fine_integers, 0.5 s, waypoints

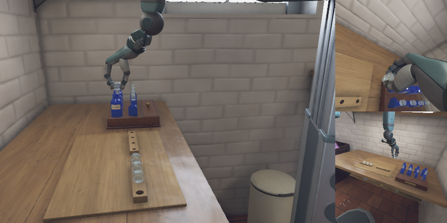R 572 7 986, 5 0 -100, 100 -2 5, 16, tips 15 31 124, 24 62 125, 6 61 125. Camera 145 840 1159, 28 -92 -28, -96 -29 0
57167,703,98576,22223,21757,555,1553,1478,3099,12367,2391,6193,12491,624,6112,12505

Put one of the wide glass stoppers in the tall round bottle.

62658,-8427,98292,23801,19942,516,100,1619,4480,11968,2275,5516,12293,596,5428,12250
